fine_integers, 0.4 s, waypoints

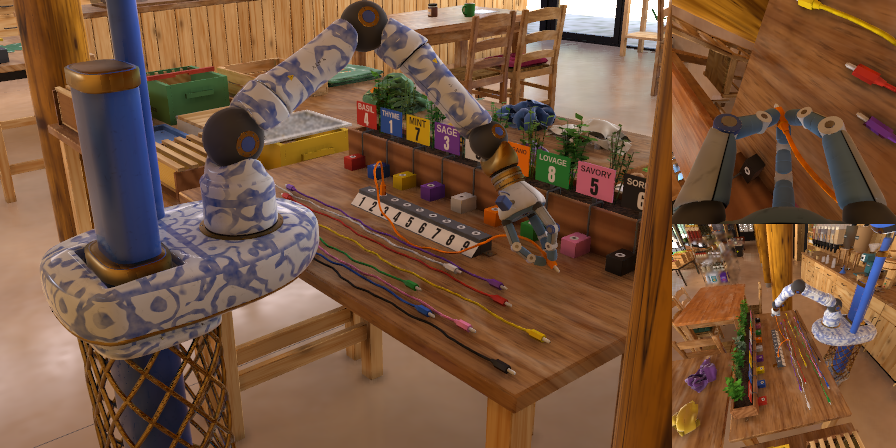R 498 -370 899, -1 -64 -77, 3 77 -64, 6, tips 0 -14 144, 8 5 145, -9 5 145. Base. Camera -537 -1203 1505, 52 77 -38, 82 -57 -4
49822,-37023,89932,509,29539,-10643,638,0,-1364,14431,840,459,14508,-923,470,14468,0,0,0

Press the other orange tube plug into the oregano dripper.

52488,-32640,93795,6734,30834,-6810,3774,0,1556,12388,-2890,-1644,10600,2807,-1534,10821,-9,-16,0
